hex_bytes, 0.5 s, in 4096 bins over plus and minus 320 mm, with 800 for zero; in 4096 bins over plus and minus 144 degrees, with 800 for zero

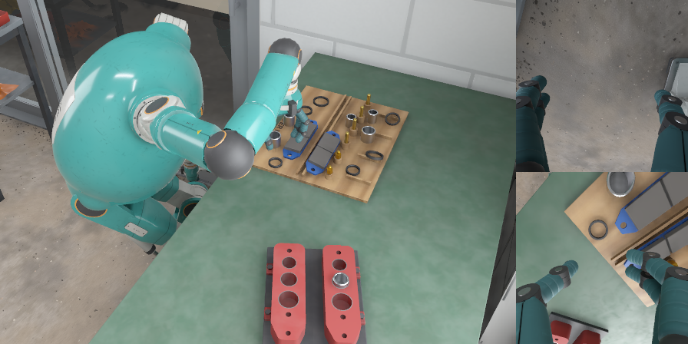R 59 855 1042, 1 100 -2, 87 0 49, 58, tips 0 -38 146, 12 37 147, -12 37 147. L -270 1594 1611, 0 100 0, 7 1 -100, 126, tips 0 75 145, 12 -74 147, -12 -74 147. Base. Camera 1812, 0 68 73, 100 0 0

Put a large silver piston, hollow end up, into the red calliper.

A168A28BC7FA80379989B800800800800800800800800800800800800800800800000800800800800800800800800800800800800
